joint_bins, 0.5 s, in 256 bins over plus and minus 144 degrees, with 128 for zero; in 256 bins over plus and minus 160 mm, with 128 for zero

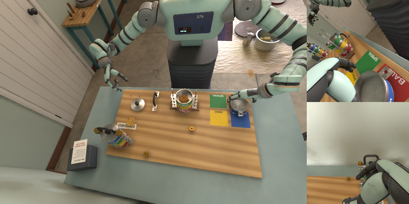R joints 18 56 22 123 101 -84 82, 480 -300 245, 20 74 -64, 97 -23 4, 31, tips 13 9 105, 13 69 106, 5 37 62. L joints 34 65 -22 107 129 -93 -28, 434 256 69, -1 -1 -100, 0 100 -1, 81, tips 13 16 100, 18 -95 101, 4 -96 102. Torso joints 207. Base. Camera 835 16 775, -44 -25 -86, -17 97 -19

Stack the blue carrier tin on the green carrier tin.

128 128 128 128 128 128 128 97 128 128 128 128 128 128 128 128 128 126 126 127 127 125 129 125 245 128 118 132 127 139 132 128 139 131 128 128 128 128
